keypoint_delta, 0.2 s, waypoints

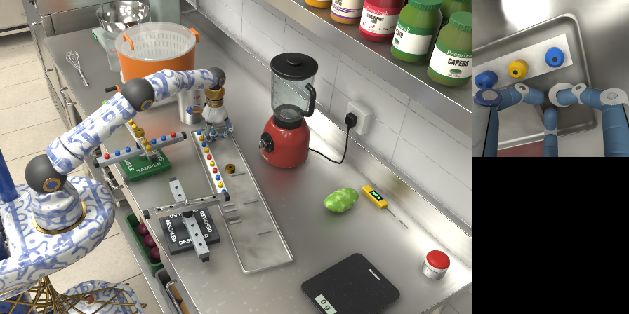R -55 1101 1388, 0 100 0, 52 0 85, 19, tips 0 -18 133, 15 9 132, -15 9 132. Base. Camera 1107, 1 65 76, 100 -2 0

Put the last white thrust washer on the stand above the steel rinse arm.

R500500500502500504498501496t500504499i497499501m502498501 B500500500
